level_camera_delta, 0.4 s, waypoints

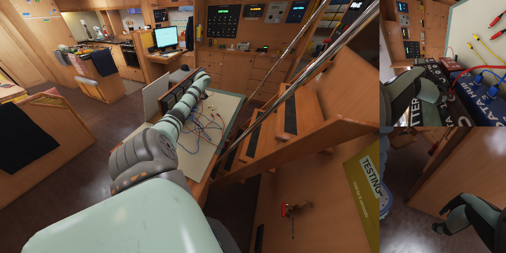R 264 878 -329, 0 100 0, 79 0 61, 13, tips 13 22 105, 13 57 105, 6 37 62. L 13 428 791, -56 77 30, -47 0 -88, 0, tips 14 -32 104, 14 -51 107, 6 -38 53. Base. Head 62 42. Camera 1468, -3 68 73, 100 4 0

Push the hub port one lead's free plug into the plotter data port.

R500500500500500500500t500499500i500500500m500500500 L559476470501498503513t499511501i499493499m500501505 B500500500
